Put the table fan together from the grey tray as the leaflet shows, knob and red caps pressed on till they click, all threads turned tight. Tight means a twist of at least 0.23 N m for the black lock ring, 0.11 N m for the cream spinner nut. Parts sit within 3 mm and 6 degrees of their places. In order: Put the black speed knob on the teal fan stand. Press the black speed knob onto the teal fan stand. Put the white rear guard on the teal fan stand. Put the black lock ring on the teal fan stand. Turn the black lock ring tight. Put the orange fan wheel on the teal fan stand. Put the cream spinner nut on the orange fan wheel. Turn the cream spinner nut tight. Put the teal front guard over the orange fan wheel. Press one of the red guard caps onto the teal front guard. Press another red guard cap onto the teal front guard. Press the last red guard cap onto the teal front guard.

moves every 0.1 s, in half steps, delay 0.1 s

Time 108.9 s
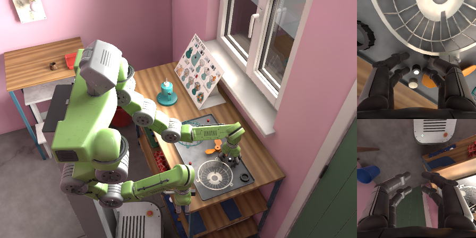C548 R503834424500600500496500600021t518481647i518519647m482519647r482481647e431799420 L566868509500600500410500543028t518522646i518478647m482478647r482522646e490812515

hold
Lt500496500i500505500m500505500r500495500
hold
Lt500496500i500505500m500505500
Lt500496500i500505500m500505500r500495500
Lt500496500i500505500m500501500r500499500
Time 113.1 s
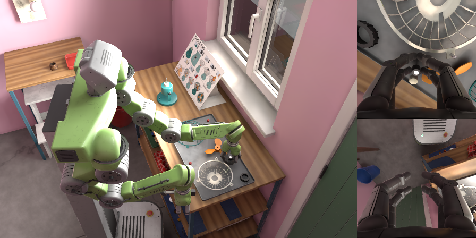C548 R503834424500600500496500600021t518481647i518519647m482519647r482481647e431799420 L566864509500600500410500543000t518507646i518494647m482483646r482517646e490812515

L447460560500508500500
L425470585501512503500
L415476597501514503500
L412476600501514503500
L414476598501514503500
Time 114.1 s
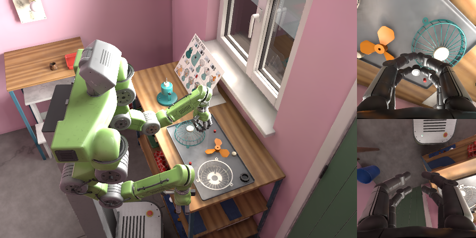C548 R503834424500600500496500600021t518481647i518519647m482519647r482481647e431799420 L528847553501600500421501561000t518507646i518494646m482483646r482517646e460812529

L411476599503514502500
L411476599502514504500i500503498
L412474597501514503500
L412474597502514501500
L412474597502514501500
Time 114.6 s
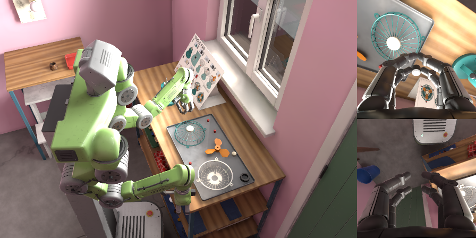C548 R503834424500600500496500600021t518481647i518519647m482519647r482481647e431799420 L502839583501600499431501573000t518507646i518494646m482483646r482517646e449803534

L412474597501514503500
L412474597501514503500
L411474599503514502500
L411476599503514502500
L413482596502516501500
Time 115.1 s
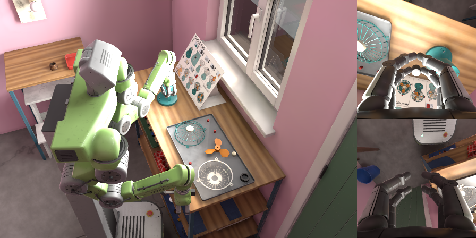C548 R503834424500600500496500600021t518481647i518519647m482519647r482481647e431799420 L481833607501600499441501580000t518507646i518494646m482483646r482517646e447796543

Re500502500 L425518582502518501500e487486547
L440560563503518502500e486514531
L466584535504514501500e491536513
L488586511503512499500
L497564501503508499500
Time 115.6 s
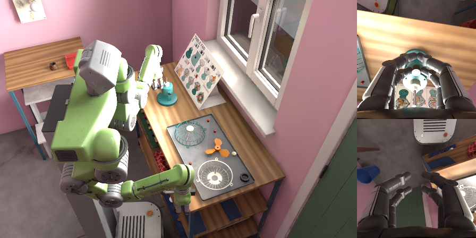C548 R503834424500600500496500600021t518481647i518519647m482519647r482481647e431800420 L464844627500600499454501589000t518507646i518494646m482483646r482517646e444798554

L499540497503504499500
L498522496
hold
L498500499
hold
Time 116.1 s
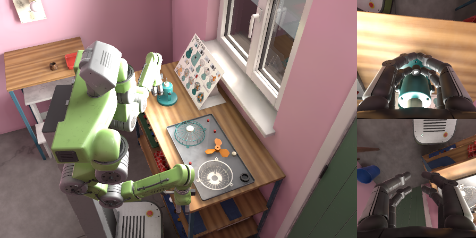C548 R503834424500600500496500600021t518481647i518519647m482519647r482481647e431799420 L464853627500600500457500590000t518507646i518494646m482483646r482517647e444801553

hold
Li500504499
hold
L501498496
Li500504498
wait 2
L499512497
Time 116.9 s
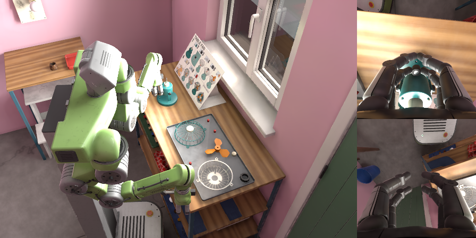C548 R503834424500600500496500600021t518481647i518519647m482519647r482481647e431799420 L464853626500600500457500590000t518507646i518494646m482483646r482517646e444801553

L502526497
L502532497
L499532497
L499526497
L499518497
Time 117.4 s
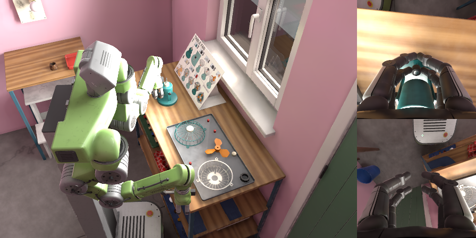C548 R503834424500600500496500600021t518481647i518519647m482519647r482481647e431800420 L464860626500600500457500590000t518507646i518494646m482483646r482517646e444805552

L498514499
L498514496
Lm500504499
L499500497
hold
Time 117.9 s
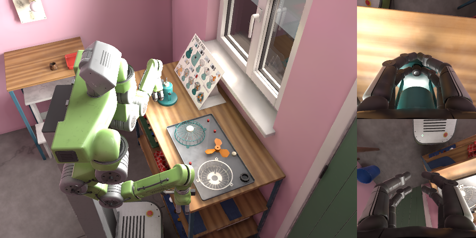C548 R503834424500600500496500600021t518481647i518519647m482519647r482481647e431799420 L464863626500600500457500590000t518507646i518494646m482484646r482517647e444806552

hold
Lt500499499i500502499m500503499r500496499
Lt500506500i500494500m500500499r500499499
Lt500513500i500486501m500496500r500503500
Lt500515501i500483501m500495501r500504500
Lt500510500i500488501
Li500494500
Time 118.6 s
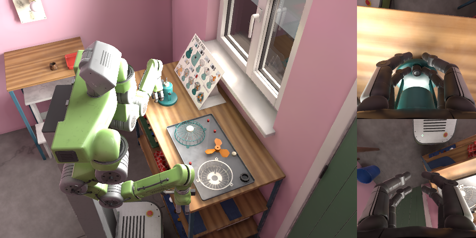C548 R503834424500600500496500600021t518481647i518519647m482519647r482481647e431800420 L464864626500600500457500590026t518522647i518479647m482480647r482521647e444806552

hold
hold
L500492500t500499500
L500480500i500501500
L503472499t500496501i500506500m500506500r500495500
L501474498
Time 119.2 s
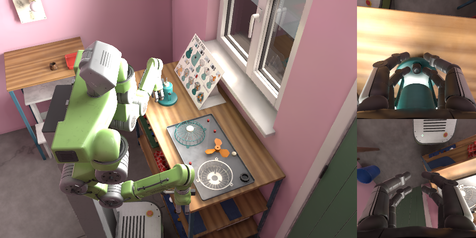C548 R503834424500600500496500600021t518481647i518519647m482519647r482481647e431799420 L465860626500600500457500590026t518521646i518479647m482479647r482521647e444805552

L500482500t500495500i500506500m500506500r500495500
L498490499t500494500i500506500m500506500r500494500
L499500497t500494500i500506500m500506500r500495500
L498508499t500495500i500506500m500506500r500494500
L500514500t500494500i500506500m500506500r500494500
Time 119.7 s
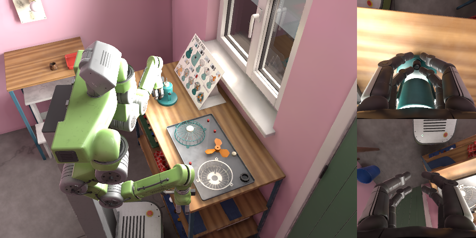C548 R503834424500600500496500600021t518481647i518519647m482519647r482481647e431800420 L465859626500600500457500590008t518513647i518488647m482489647r482513647e444804552

L499514497t500494500i500506500m500506500r500494500
L498518496t500494500i500506500m500502500r500499500
L499524497t500499499i500502499m500504498r500496498
L499526497t500493496i500512494m500515493r500485493
Lt500482489i500527483m500530483r500470484
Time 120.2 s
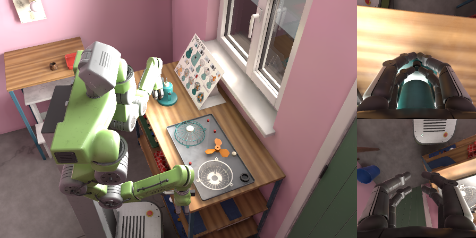C548 R503834424500600500496500600021t518481647i518519647m482519647r482481647e431800420 L465860626501600501457499590000t518507646i518494646m482489647r482513647e444805552

L499524497t500478487i500530479m500535479r500465479
Lt500486493i500521488m500527487r500473487
Lt500494497i500510495m500518493r500482493
L499518497t500501500i500500499m500508498r500492498
L499510497
L499500497t500502500i500499500m500506498r500493498
L499494497t500507500i500493501m500500499r500499499
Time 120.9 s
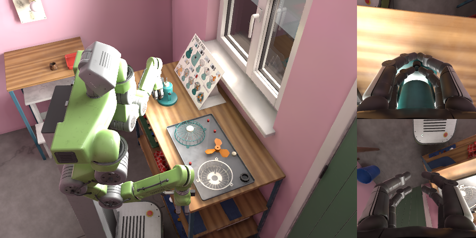C548 R503834424500600500496500600021t518481647i518519647m482519647r482481647e431800420 L465860626501600501457500590000t518508646i518494645m482490647r482513647e444805552

L499490497t500513500i500486501m500492499r500506499
Lt500513500i500484501m500489499r500508499
L499500497m500490500r500509500
L498512499t500503501i500495501
L498518499i500499500
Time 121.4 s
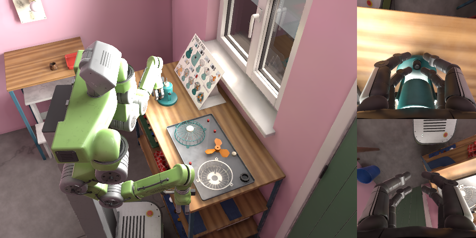C548 R503834424500600500496500600021t518481647i518519647m482519647r482481647e431799420 L465859626500600500457500590027t518522646i518478647m482480646r482520646e444805552

L498518499
L498514499
Lt500499500
hold
hold
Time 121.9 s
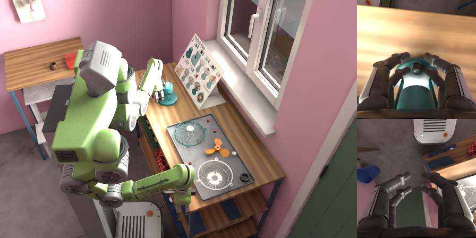C548 R503834424500600500496500600021t518481647i518519647m482519647r482481647e431799420 L465863626500600500457500590027t518521647i518478647m482479646r482522646e444806552

Lt500495500i500505500m500504500r500495500
Lt500495500
Lt500495500i500505500m500504500
Lt500495500i500505500m500504500r500501500
Lt500495500i500505500m500504500r500501500
Lt500495500i500505500m500499500
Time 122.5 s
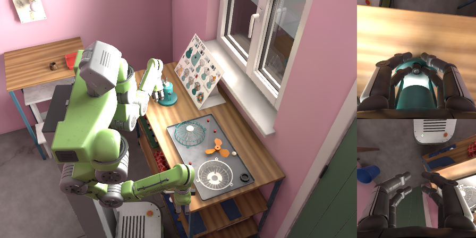C548 R503834424500600500496500600021t518481647i518519647m482519647r482481647e431799420 L465863626500600500457500590014t518514647i518485647m482483646r482519647e444806552

Lt500495500i500505500m500499500
Lt500495500i500505500
Lt500495500i500505500
Lt500495500i500505500
Lt500499500i500501500m500501500r500498500
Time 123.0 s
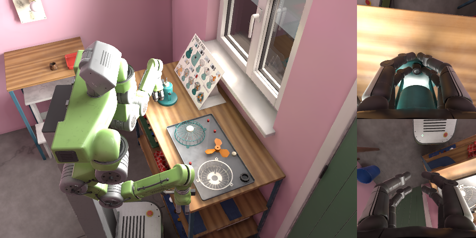C548 R503834424500600500496500600021t518481647i518519647m482519647r482481647e431799420 L465863626500600500457500590000t518507647i518492647m482482647r482520647e444806552

Lt500496498i500506497m500507498r500492498
Lt500498499i500504499m500502500r500497500
Li500503499r500498499
Lt500496498i500506498m500504498r500495498
Lt500496498m500505498
Lr500494498
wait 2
L501492498
L501488498
L499486497
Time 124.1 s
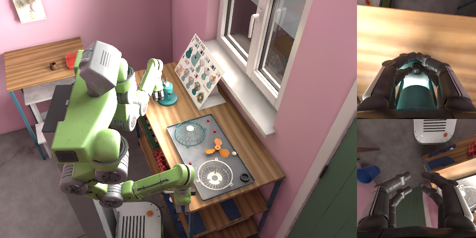C548 R503834424500600500496500600021t518481647i518519647m482519647r482481647e431799420 L465862626500600500457500590000t518505646i518493647m482484646r482518646e444806552

L499488497i500505498
L498490499
hold
hold
Lt500497499
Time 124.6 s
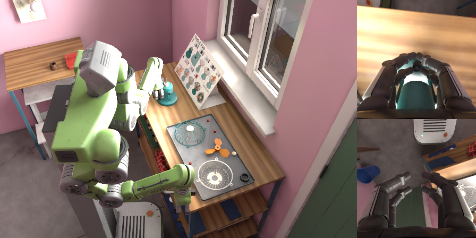C548 R503834424500600500496500600021t518481647i518519647m482519647r482481647e431799420 L465860626500600500457500590000t518506647i518493647m482487645r482515646e444805552

Lr500498500
hold
Li500504498
Lt500502499i500499499m500499500r500501500
Lt500511500i500491500m500495501r500504501
Lt500516500i500486500m500492501r500506501
Li500487500r500506501
Lr500505501
Li500496500r500502500
hold
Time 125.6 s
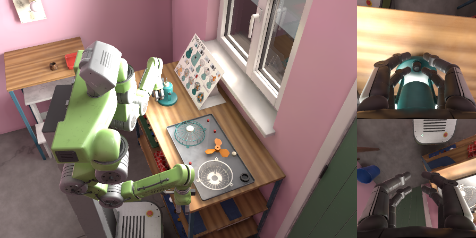C548 R503834424500600500496500600021t518481647i518519647m482519647r482481647e431799420 L465861626500600500457500590027t518522647i518479646m482479646r482521647e444805552

Li500500501
Lt500499500
Li500501500
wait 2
R514506497 L492480494
R534514499 L485458490502502501500t500498500i500502500m500502500r500498500
R561524503 L487428491500506500500t500496499i500507498m500506499r500494498
R579534512500504500500 L494400491499510502500t500499500i500501500m500501500r500498500
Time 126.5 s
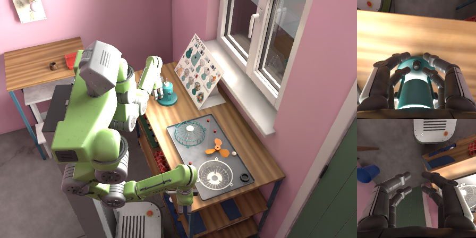C548 R506836425500600500496500600021t518481647i518519647m482519647r482481647e435801421 L463856626500600501458499591025t518520647i518479647m482479646r482521646e444804551

R581538538501516498500e576528509 L511388488499516502500t500495499i500507498m500506498r500493498
R569538566501528498500e563520514 L530394477497520501500t500501501i500498501m500498501r500502501e505458503
R551536588499536497500e551514521 L561426457497520501500r500502501e518468488
R537532602501540496500e542512527 L588464439498518499500i500496501e525480474
R532530606502542497500e519506515 L601484431498518499500t500501500e527496470
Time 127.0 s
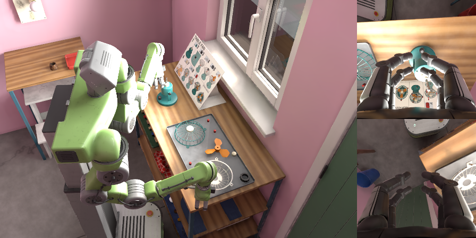C548 R527847441499600499518501598022t518481647i518519647m482519647r482481647e457806425 L472830618500600501473499596020t518518647i518482646m482481646r482518646e447792548

R528530601502542497500 L603496427498518499500
R525524587501536498500 L603498427498518499500
R520520570502528497500 L603500427498518499500
R512512550504520498500 L603500427498518499500
R504506529504512498500 L601498426498516499500
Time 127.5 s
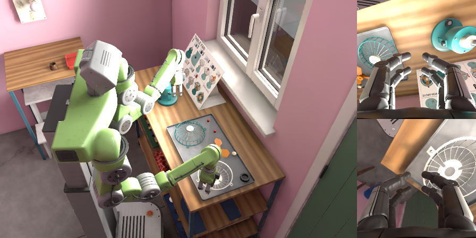C548 R534854464499600499549501587022t518481647i518519647m482519647r482481647e467808434 L501830599499600501490499599022t518519647i518481646m482481647r482519647e456793542

R501504513501506498500 L599496422498516499500
R498502503501504498500 L594498416498518499500
R498500499 L586498409499518497500
Re500504500 L578498403499518497500e531494473
Re504514501 L569498395499518497500e525488466
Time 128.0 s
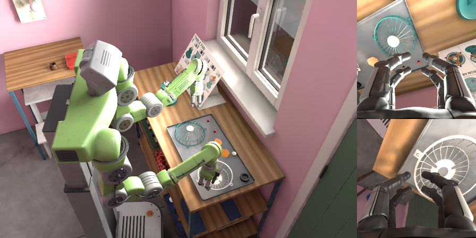C548 R535855467500600500553500585022t518481647i518519647m482519647r482481647e467809434 L527830577499600500506500600022t518519647i518481646m482481647r482519647e466792537

L559498388499516497500
L550498384498516499500
L544498382498518499500
L541500380498518499500
L541498380498516499500e525492464
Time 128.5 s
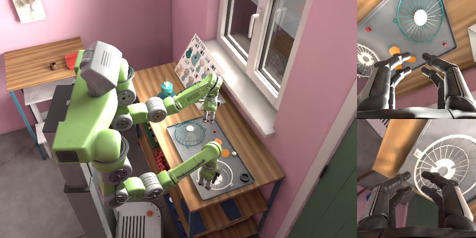C548 R535855467500600500553500585022t518481647i518519647m482519647r482481647e467811434 L542830546499600501522500597022t518519647i518481646m482481647r482519647e472792527

L542498381498516499500e529486464
L541500383498518499500e531484461
Re503508502 L540506382498518499500e534488460
L539514389499518497500
L530548414499518497500
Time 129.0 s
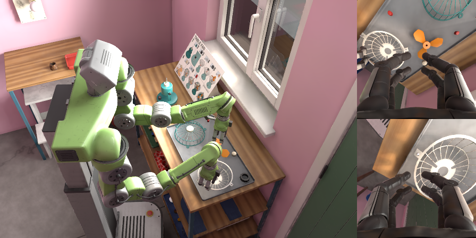C548 R535855467500600500553500585022t518481647i518519647m482519647r482481647e467811434 L552830517499600501536500593022t518519647i518481646m482481647r482519647e479788518

L521580441498520499500
L508592471497518498500
L500582493498512496500
L496562502499508497500
R497498501 L496536502
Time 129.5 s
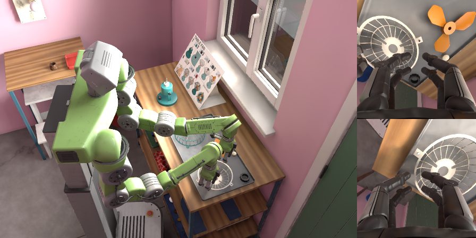C548 R535855467500600500553500585022t518481647i518519647m482519647r482481647e467811434 L557851502499600501551500586022t518519647i518481646m482481647r482519647e482799513

L499518502498502499500
hold
L497502501
L497500501
hold
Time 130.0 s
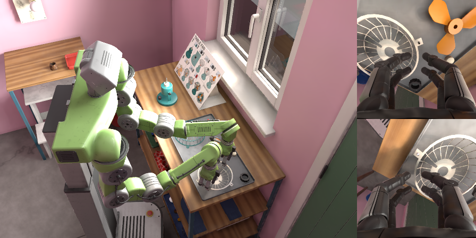C548 R535855467500600500553500585022t518481647i518519647m482519647r482481647e467811435 L557855503499600500553500585022t518519647i518481646m482481647r482519647e482801513

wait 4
L497498501
hold
hold
hold
R498512499 L497510501
R497524498 L496524502
R497532498 L494532501
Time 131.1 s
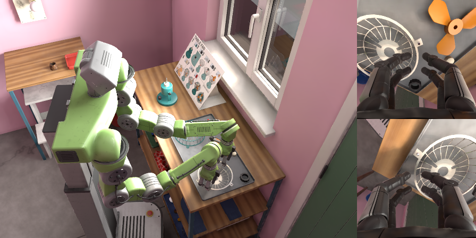C548 R535857467500600500553500585022t518481647i518519647m482519647r482481647e467813434 L557857503499600500553500585022t518519647i518481646m482481647r482519647e481802513

R498536499 L497534501
R498530499 L498528499
R498522499 L498520499
L497510501
R497502501
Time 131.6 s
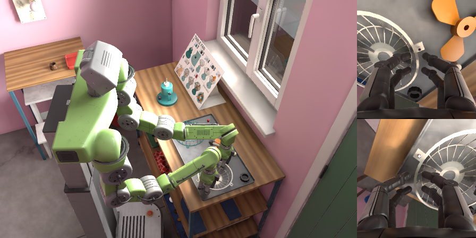C548 R535865467500600500553500585022t518481647i518519647m482519647r482481647e466816434 L557865503499600500553501585022t518519647i518481646m482481647r482519647e481805513

hold
Rt500503500i500497500m500497500r500503500 Lt500497500i500503500m500503500r500497500
R498498499t500505500i500495500m500495500r500505500 Lt500495500i500505500m500505500r500495500
Ri500495500m500495500r500505500 Lt500495500m500505500
Rt500505500i500495500m500495500r500505500 Lt500495500i500505500m500505500r500495500
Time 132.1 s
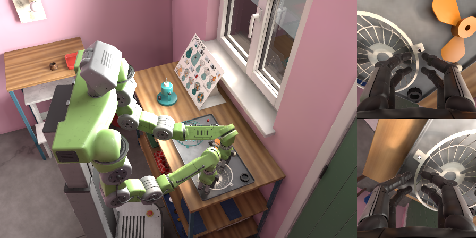C548 R535865467500600500553500585015t518485647i518516647m482516647r482484647e466816434 L557865503499600500553500585016t518515647i518484647m482484647r482516647e481805513

Rt500505500i500494500m500494500r500505500 Lt500495500i500505500m500505500r500495500
Rt500505500i500499500m500500499r500505500 Lt500495500i500500499m500501500r500495500
Rt500505500i500500499m500500499r500506500 Lt500495500i500499500r500495500
Rt500505500r500506500 Lt500495500r500495500
Rt500505500r500505500 Lt500495500m500500499r500495500
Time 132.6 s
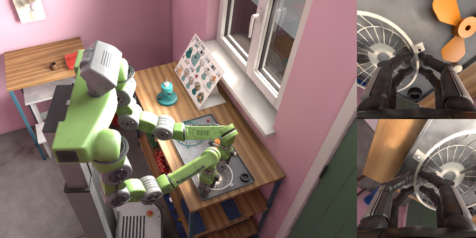C548 R535865467500600500553500585007t518492647i518514647m482514647r482491647e466816434 L557865503499600500553500585007t518508647i518485647m482485647r482509647e481805513

Rt500502498i500492497m500494498r500505497 Lt500499499i500502499m500504498r500498499
Rt500504497i500488496m500489496r500507495 Lt500496497i500509496m500511496r500493496
Rt500504497i500487496m500488496r500507496 Lt500495497i500511496m500512496r500492496
Rt500507497i500487496m500486495r500509496 Lt500494497i500511496m500513496r500492496
Rt500508497i500487496m500486495r500510496 Lt500493497i500512496r500492496
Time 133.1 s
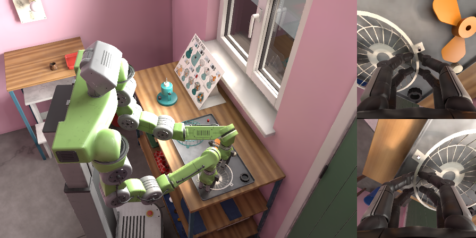C548 R535865467500600501553499585001t518494646i518511646m482512646r482496645e466816434 L557865503499600499553501585002t518505646i518487646m482488646r482504645e481805513

Rt500509496i500486495m500485494r500511495 Li500513496m500514495r500490496
R497498498t500510495i500485494m500484493r500512494 L499496502t500491496i500514495m500515494r500489495
R497484498t500511495i500483493m500483493r500513493 L499482502502500497500i500515494m500516493r500488494
R501466496t500512494i500482492m500482491r500514492 L502462501t500489495i500516493m500517493r500487493
R514442493497498501500i500481492m500480491r500515492 L516438499t500488494i500517492m500518492r500485492
R532426488496496502500 L529422496503496499500i500519491m500519491r500484491
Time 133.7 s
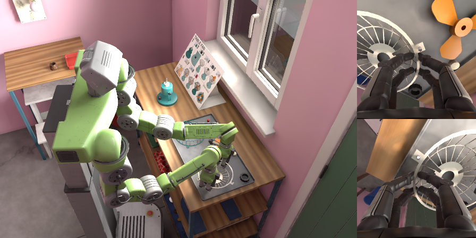C548 R536857467501600501552499585000t519495646i518510646m482512646r482497645e468813434 L558858502500600499553501585002t519505646i518487646m482488646r482504645e482802513

R550416483498494503500 L543414493503492499500
R561414481499492502500 L552410492501492498500
R565412479497492501500e563420511 L554408491501492498500e532466495
R565412479496492502500 L554408491504492498500
R562412480497492501500e542452507 L553408490503492499500e559406487
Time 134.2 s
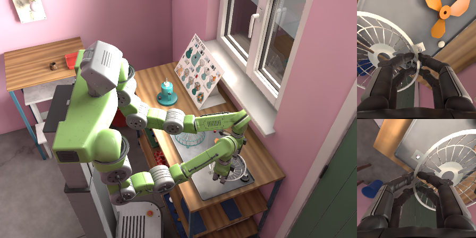C548 R552834463500600501546499589000t519494646i518510646m482511646r482497645e483795437 L571835500500600499546501589002t519505646i518487646m482489646r482504645e496788511

R560414480496492499500 L550410491503492499500
R554424481494492501500 L543420493504492498500
R545438484497494501500 L536436493502494497500
R530456489497496501500 L527452496502496497500
R517470492 L516466499502496497500
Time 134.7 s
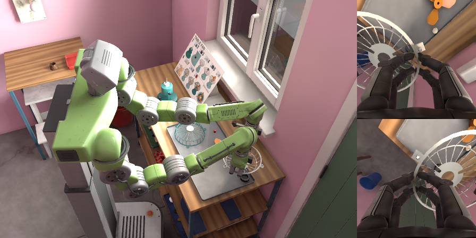C548 R566817459500600502540499592000t519494646i518510646m482511646r482496645e496780438 L583817497499600499540501591001t519505646i518488646m482489646r482504645e507769509

R508484496 L504480501t500488493i500517492m500518492
R501492496
L498496503
hold
hold
B500501505
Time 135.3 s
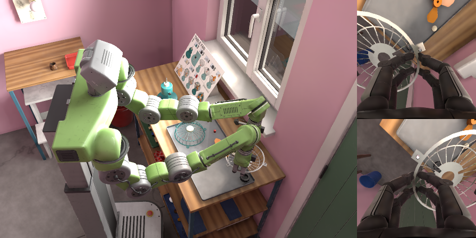C548 R567815459500600501539499592000t519494646i518510646m482511646r482496645e497779438 L583815497500600499539501592001t519505646i518488646m482489646r482504645e508767508

B500504514
B499507524
B499509533
B498512542
R496498502 B498515550
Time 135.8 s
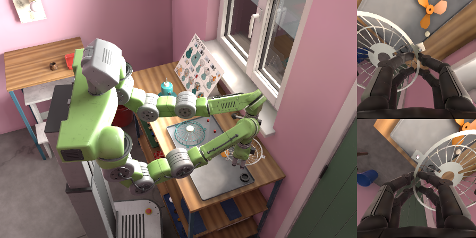C548 R567815474500600502532498595000t519494646i518510646m482511646r482496645e499779450 L580815513500600499532501595001t519505646i518488646m482489646r482504645e503767522

B497517558
B497518565
B497519570
B497520574
B496521577
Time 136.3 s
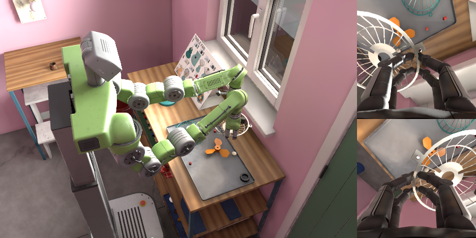C548 R559815520500600501508499600000t519494646i518510646m482511646r482496645e499779481 L562815561500600499508501600001t519505646i518488646m482489646r482504645e484767551

B496522578
B496523580
B496522579
B496521577
B497521573
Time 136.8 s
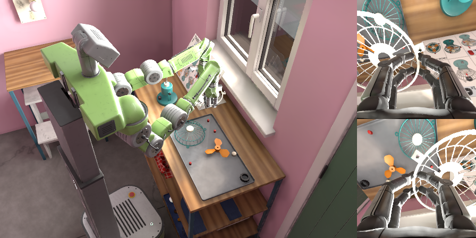C548 R537815567499600501481499598000t519494646i518510646m482511646r482496645e491779510 L529815608501600499481502598001t519505646i518488646m482489646r482504645e460767575

B497520569
B497518564
B497515558
B498513550
B498512541
